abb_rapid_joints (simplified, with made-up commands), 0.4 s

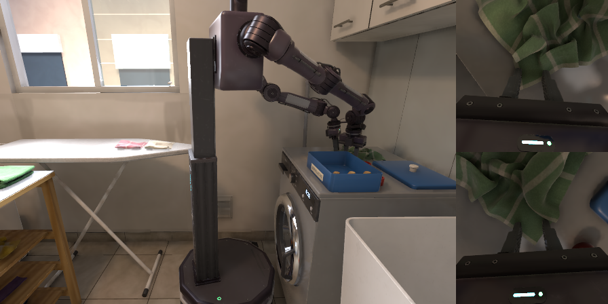R joints 61 -2 -63 18 -61 -31 63, 614 -77 14, 8 4 -100, 49 -87 0, 34. L joints 42 -5 -10 34 -22 -65 -13, 651 79 15, 15 -14 -98, -70 -71 -1, 33. Torso joints 880. Base. Camera -231 -1049 407, 21 93 -30, 97 -23 0
T_ROB_R: MoveAbsJ [60.8,-1.8,-62.5,18.0,-60.7,-31.0,63.2], v10, fine, tool0;
T_ROB_R: g_MoveTo 33.8;
T_ROB_L: MoveAbsJ [42.2,-5.1,-10.3,34.4,-21.7,-64.6,-12.5], v10, fine, tool0;
T_ROB_L: g_MoveTo 33.5;
Set_torso [880.4];
Set_base [0.0,0.0,0.0];

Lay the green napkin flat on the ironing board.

T_ROB_R: MoveAbsJ [60.7,-2.6,-62.1,16.2,-59.8,-31.0,62.8], v20, fine, tool0;
T_ROB_R: g_MoveTo 13.9;
T_ROB_L: MoveAbsJ [42.3,-5.3,-10.3,33.6,-20.5,-63.9,-11.9], v10, fine, tool0;
T_ROB_L: g_MoveTo 15.4;
Set_torso [879.5];
Set_base [0.0,0.1,0.0];
